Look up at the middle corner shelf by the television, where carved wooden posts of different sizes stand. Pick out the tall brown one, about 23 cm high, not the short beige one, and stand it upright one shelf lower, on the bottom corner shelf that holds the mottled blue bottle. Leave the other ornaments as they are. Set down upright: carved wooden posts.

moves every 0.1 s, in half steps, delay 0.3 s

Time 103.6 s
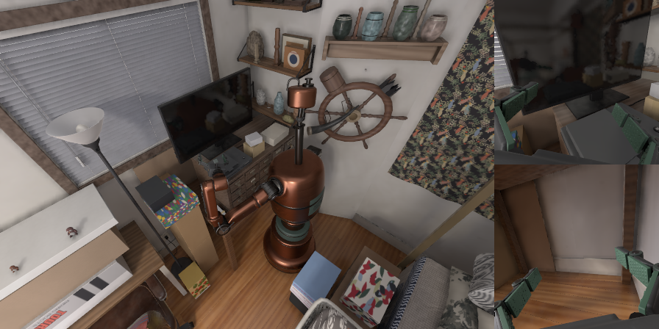C545 R549968606410507544543487590138e612876559 L430728498468507594590534528138e441809422

hold
R502500487500502500500
R502502465503506499500
R514506437503512499500
R533506416504516498500
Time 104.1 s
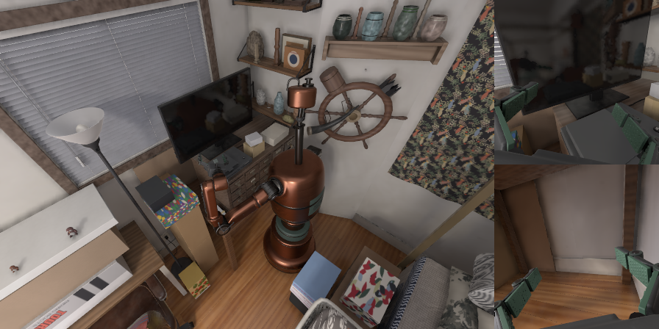C545 R549968606410507544543487590138e612876559 L430728498468507594590534528138e441809422

R563508407502518497500
R588506410503518495500
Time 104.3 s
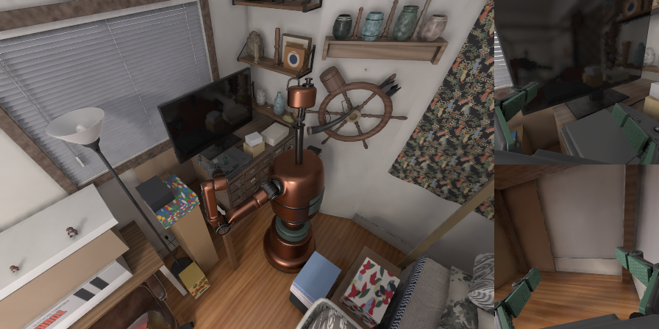C545 R550969603411507545544486589138e613876556 L430728498468507594590534528138e441809422

R610508422502518494500
R623508436500518493500
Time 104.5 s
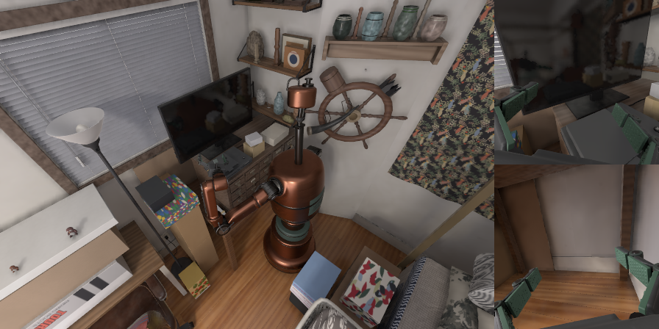C545 R552969595414507550548485586138e613876551 L430728498468507594590534528138e441809422

R629506452497516493500
R629504466497514493500
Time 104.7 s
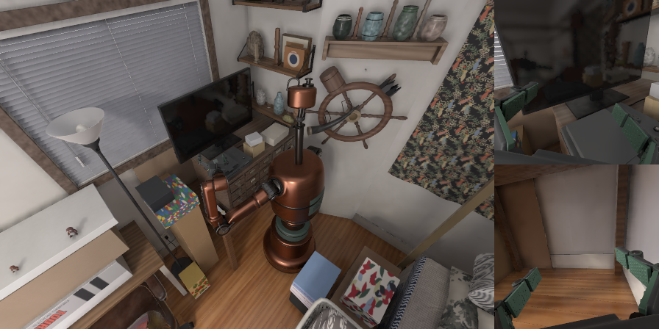C545 R560970587417508555553484583138e615876544 L430728498468507594590534528138e441809422

R617504477497512493500
R597504486497510493500e545494519
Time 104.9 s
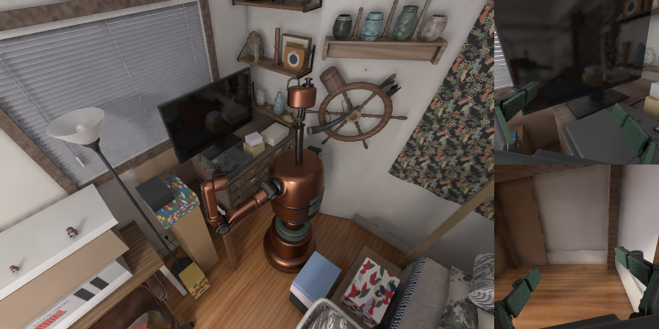C545 R571971582420510559557483580138e619875540 L430728498468507594590534528138e441809422

R563502492498508496500e530496520
R534500496e516498516
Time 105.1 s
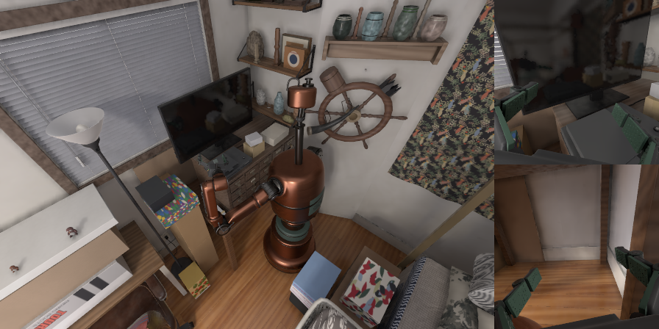C545 R582971579423513562560482578138e623874539 L430728498468507594590534528138e441809422

hold
hold
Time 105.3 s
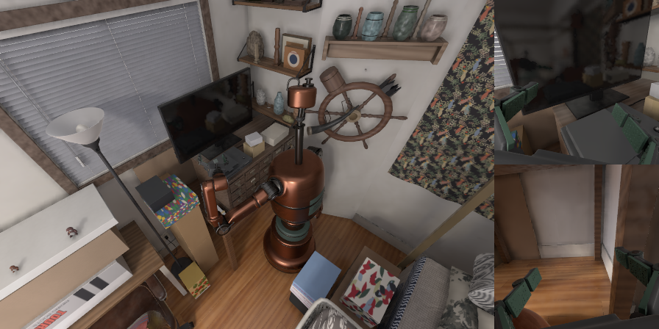C545 R590972577425515564562482576138e628873540 L430728498468507594590534528138e441809422

hold
L502498501
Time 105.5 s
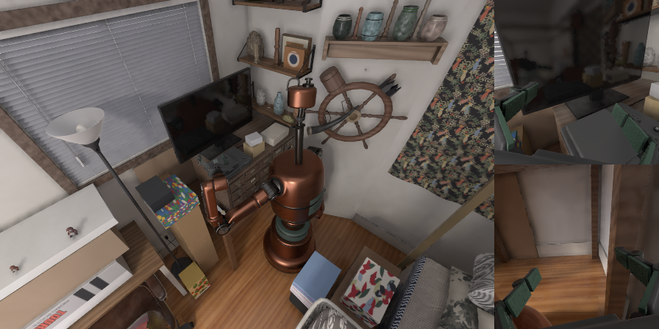C545 R593972577426515565563482576138e630873542 L430728498468507594590534528138e441809422

R500496500 L503494499
R500488500e496488485 L503486499e506486492
R500476500e494476477 L502476497e509476487
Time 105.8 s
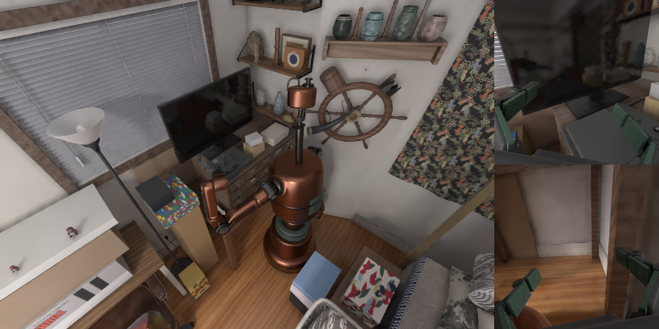C545 R593972577426515565563482576138e630873542 L430728498468507594590534528138e441809422

R499464502e491462470 L501464498e513466485
R498456499e495456472 L504456498e512458486
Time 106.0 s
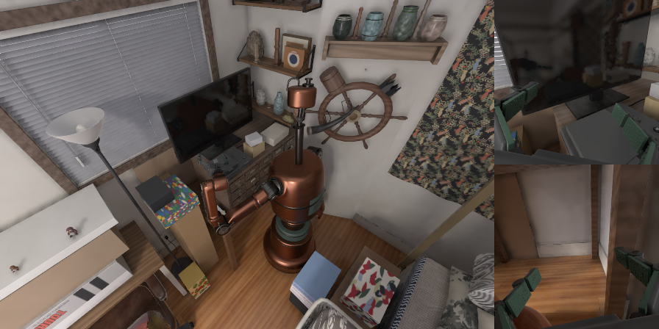C545 R593971577426515565563482576138e630873542 L430728498468507594590534528138e441808422

R499448502e492448461 L502448501e512448486
R497440501e489442444 L502440501e511440483
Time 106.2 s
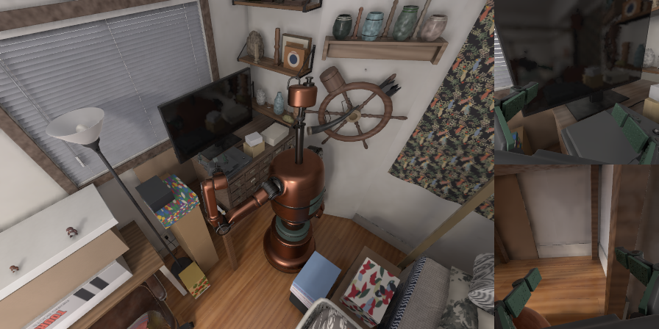C545 R593969577426515565563482576138e629872540 L431725498468507594590534528138e442807421

R500430500e486436428 L501432498e510432482
R500432500e488438446 L501434498e510434485
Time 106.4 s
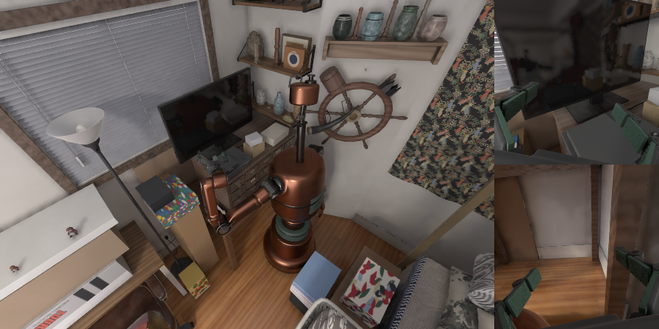C545 R593965577426515565563482576138e629868538 L431721497468507594590534528138e443803420

R502436501e494442467 L500436500e508438488
R500444500e497446491 L501444503e508444491
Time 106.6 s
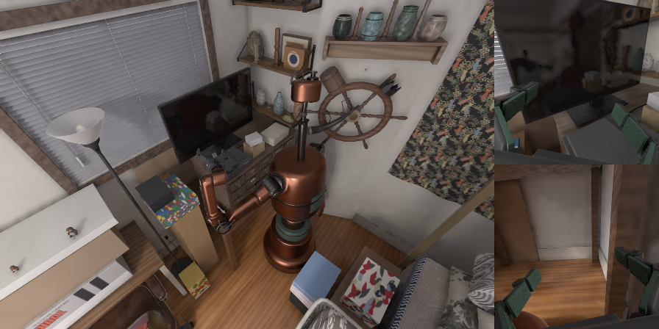C545 R593960577426515565563482576138e628863534 L431716498468507594590534528138e444798418

R501446498e501448496 L501444503e508446491
R499446497e499448494 L500446500e508448491
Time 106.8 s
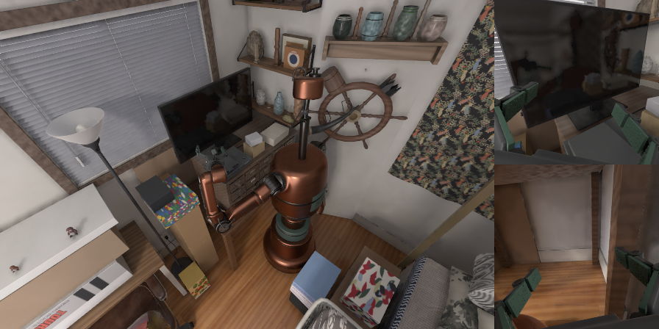C545 R593954577425515565562482576138e627857527 L431710497468507594590534528138e444791417

R496446499e499448502 L500448500e507450493
R496442499e497446491 L500444500e507446493
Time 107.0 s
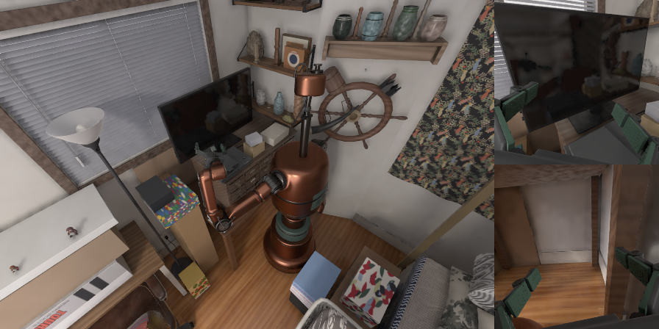C545 R593949578426515565562482576138e626852526 L431705498468507594590534528138e445786416

R502500504500500500500 L499502502
hold
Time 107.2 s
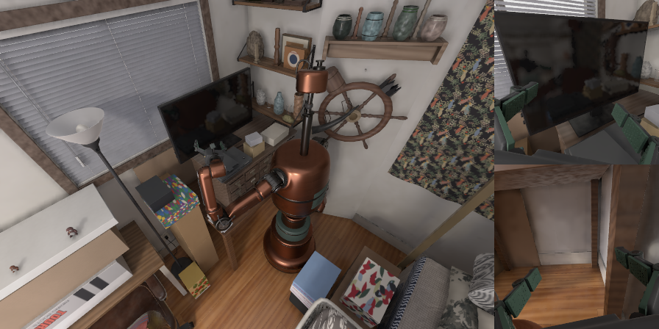C545 R593945578426515565563481576138e626848526 L431701497468507594590534528138e446781415

hold
hold
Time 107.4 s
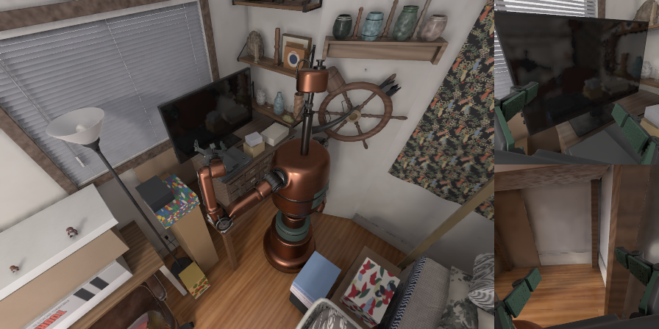C545 R593945578426515565563482576138e626847526 L431702498468507594590533528138e446781415

R502500497 L500496500
R508498503
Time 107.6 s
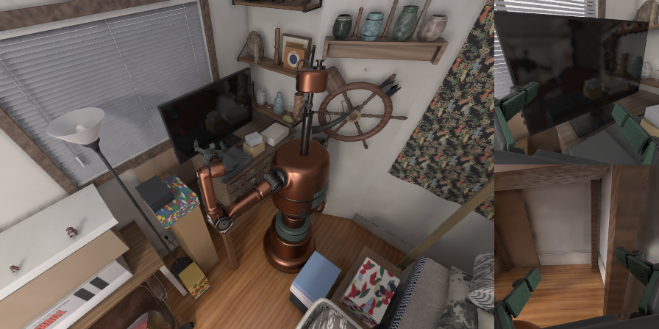C545 R593945578426515565563481576138e626847526 L431701497468507594590534528138e446781415

R522496515500496500500
R540496530500494500500
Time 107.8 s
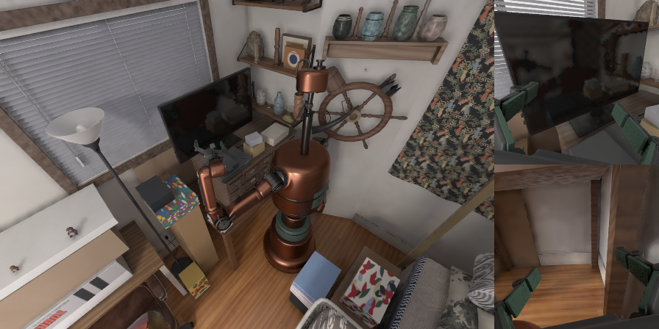C545 R593945578426515565563481576138e626847526 L431701497468507594590534528138e446781415

R560494550500490500500
R567494558500488500500
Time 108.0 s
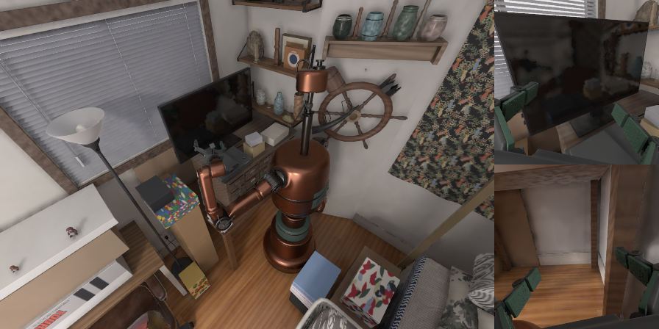C545 R594945579426515565563481576138e627847526 L431701497468507594590534528138e446781415

R564494555500488500500
R550496544 L502500501
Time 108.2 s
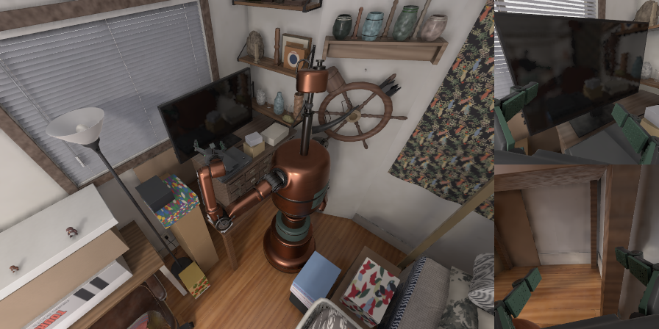C545 R598945581424515564561481577138e628847527 L431701497468507594590533528138e446780415

R528496526500496500500
Re512498525
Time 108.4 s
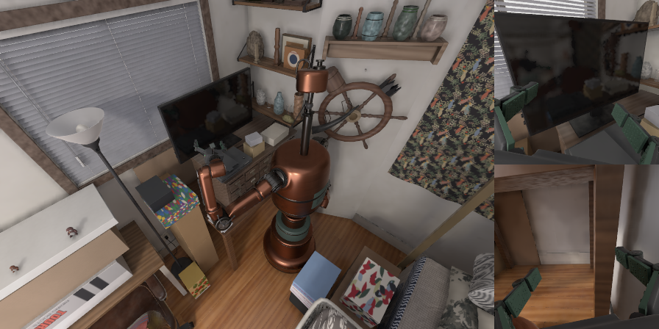C545 R604944586422515561558481579138e633847533 L431701497468507594590534528138e446780415

hold
hold
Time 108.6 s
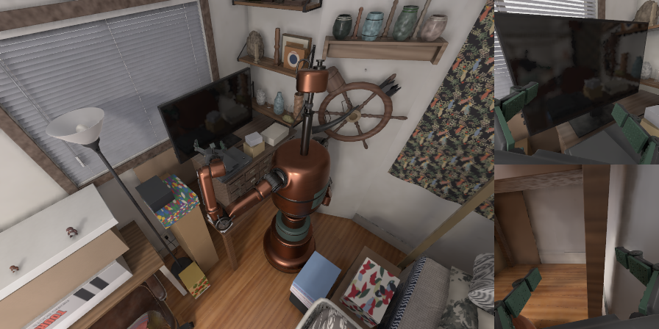C545 R608944590421515559556481581138e637847540 L431701497468507594590534528138e446781415

hold
R500498500 L500498500
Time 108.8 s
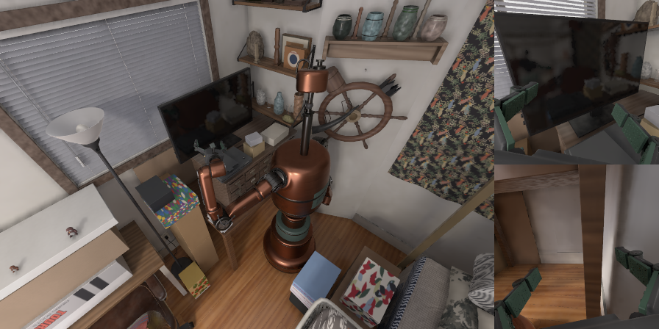C545 R609943590420515559556481581138e638847542 L431701497468507594590534528138e446781415

R500492500e498492499 L501490498e503490495
R500480500e498482499 L501478498e506478492
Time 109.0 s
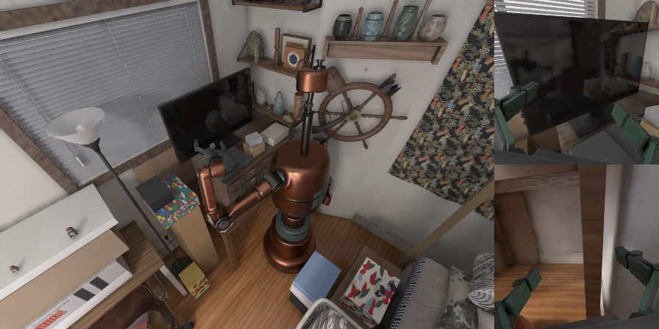C545 R609943590420515559556481581138e639847543 L431701497468507594590534528138e446781415

R500466500e498468503 L503464499e509464487
R499454502e497456493 L503454499e509452487
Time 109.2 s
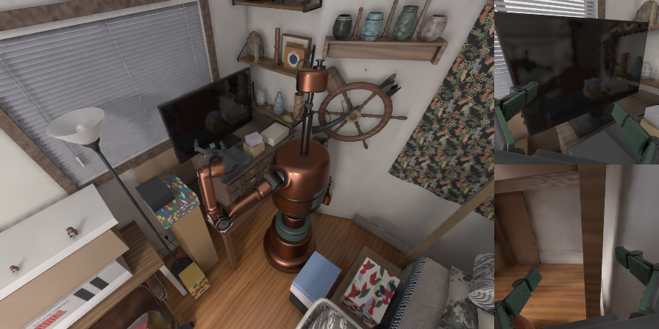C545 R609943590420515559556481581138e639847542 L431701498468507594590534528138e446781415

R500442500e492450473 L503444499e509442487
R500432500e488444451 L500434500e507432486
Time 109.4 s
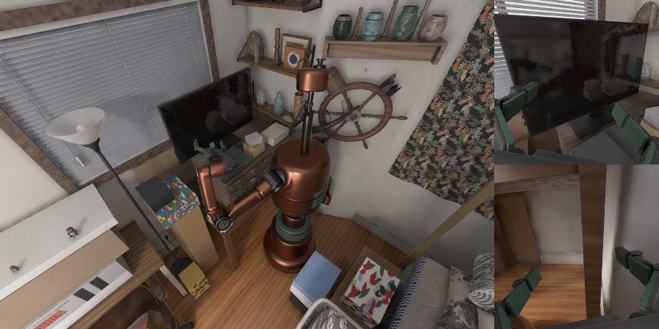C545 R609942590420515559556481581138e638846542 L431699497468507594590533528138e446779414

R501432498e489444456 L500434500e506432487
R500436500e493444471 L500436500e507434490
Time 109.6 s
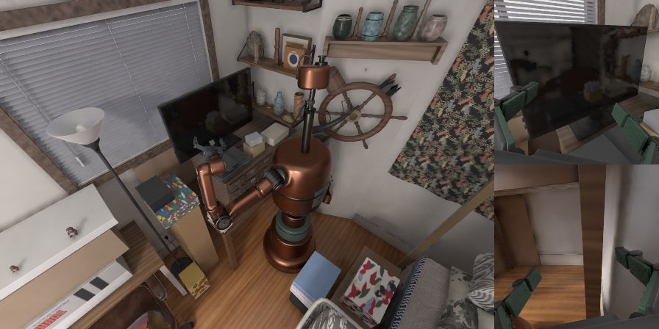C545 R609937591420515559556481581138e638842542 L431695497468507594590534528138e447775413

R500442500e497446493 L500442500e504442493
R500444500e500446500 L499444502e506444494
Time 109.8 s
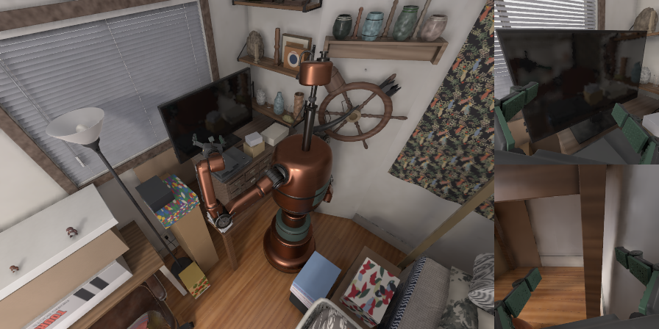C545 R609931590420515558556481581138e637838538 L431689497468507594590534528138e448769412

R500442500e499446497 L499442502e504442493
R500442500e501446496 L500444500e504442493
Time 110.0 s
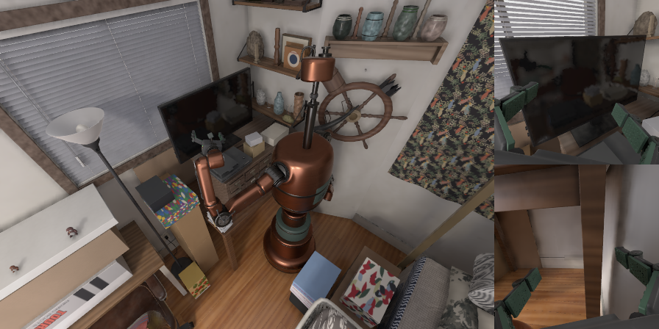C545 R609926591420515559556481581138e636833535 L431683497468507594590534528138e448763411

R500444500e499446494 L500444500e504444493
R500446500e499448497 L500446500e504446493
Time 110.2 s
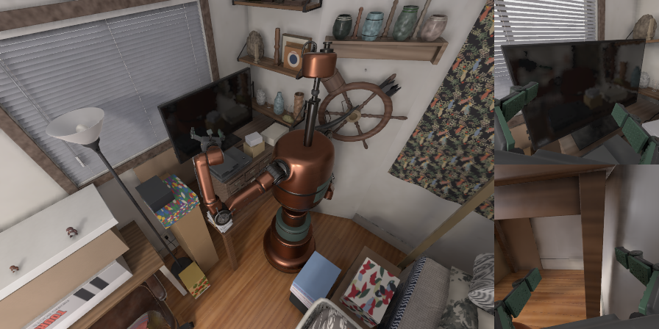C545 R609921590420515559556481581138e636828534 L431678497468507594590534528138e449758411

R500446500e498448499 L500446500e503446495
R500446500e499448504 L502448501e503446495
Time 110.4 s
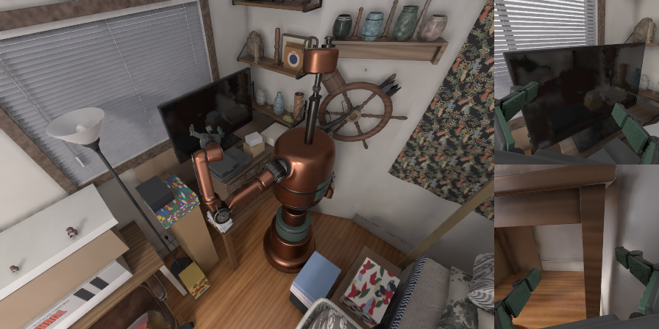C545 R609916590420515559556481581138e636823534 L431673497468507594590534528138e449753410

R500446500e501446506 L502446501e503446495
R500446500e501446503 L501446503e503444495
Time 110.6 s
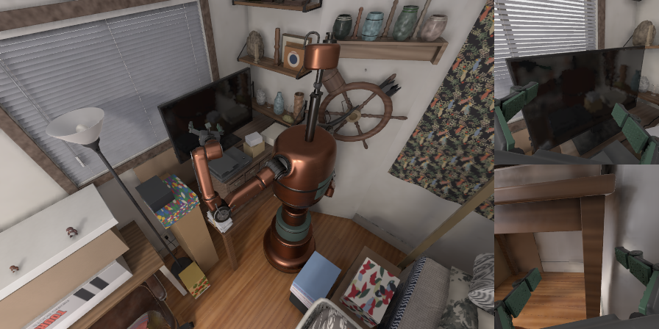C545 R609912590421515559556481581138e636818533 L431669497468507594590534528138e449748409

R502448501e502448504 L499446502e503446495
R503448499e501448503 L499448502e503448495
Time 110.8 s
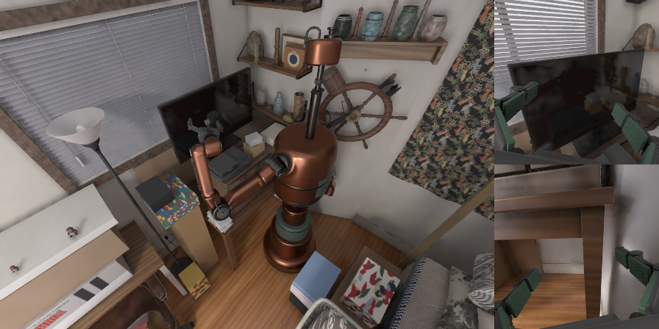C545 R609907590421515559556481581138e636814533 L431664497468507594590534528138e450744409

R500450500e502448511 L500452500e505450496
R500456500e509448533 L500456500e506456494
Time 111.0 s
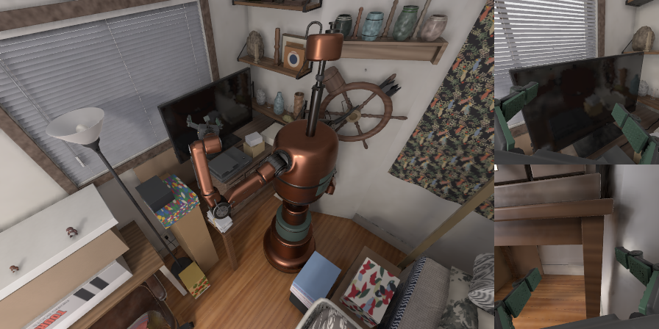C545 R609902590420515559556481581138e636809534 L431660497468507594590534528138e450739409

R500468500e512458539 L500468500e508468496
R502480501e509474530 L500480500
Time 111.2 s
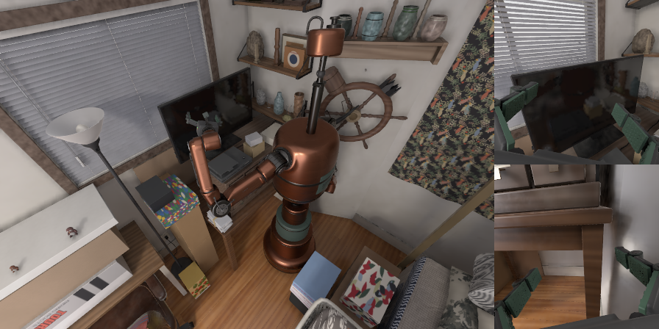C545 R609898590420515559556481581138e636805534 L431655497468507594590534528138e450734408

hold
hold
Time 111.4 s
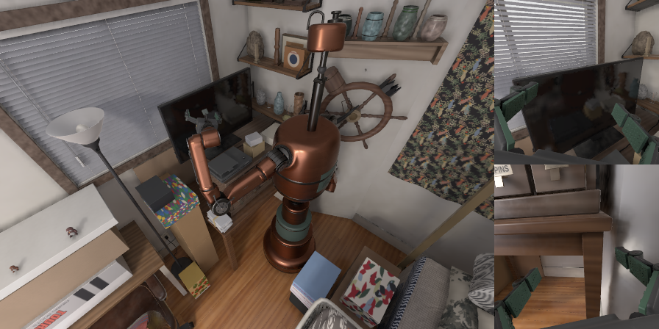C545 R609894590421515559556481581138e636800535 L431651497468507594590534528138e451730408

hold
hold
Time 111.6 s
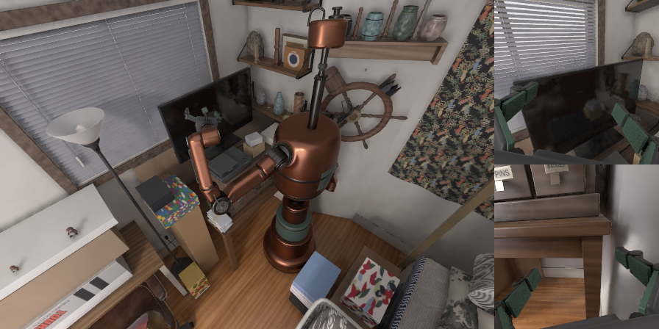C545 R609892590421515559556481581138e637797539 L431650498468507594590534528138e451728407

R500500500
hold
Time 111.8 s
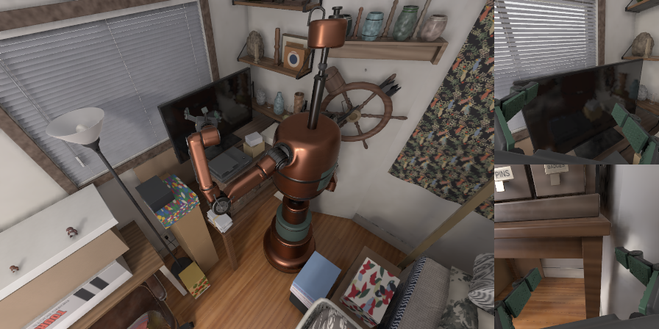C545 R609892590421515559556481581138e637797539 L431650497468507594590533528138e452728407

L507498514500504500500
L515498534501508498500
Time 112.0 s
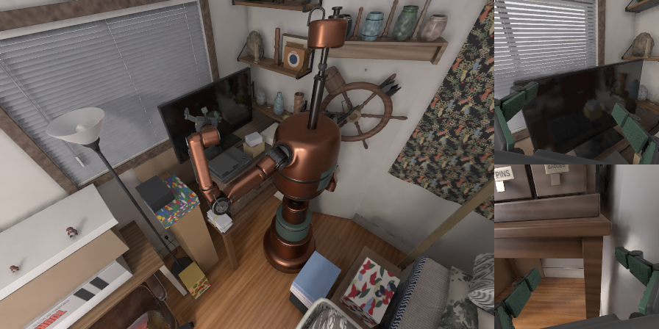C545 R609892590420515559556481581138e637797539 L431650497468507594590534528138e451728407

L528494565505514496500
L542492588506518494500
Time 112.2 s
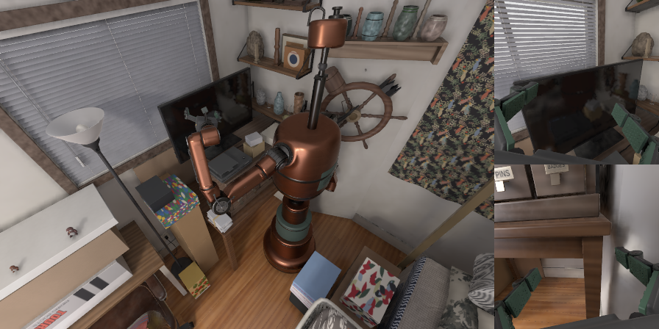C545 R609892590420515559556481581138e637797539 L431650497468507594590534528138e451728407

L554488606506522494500
L561484613504522493500
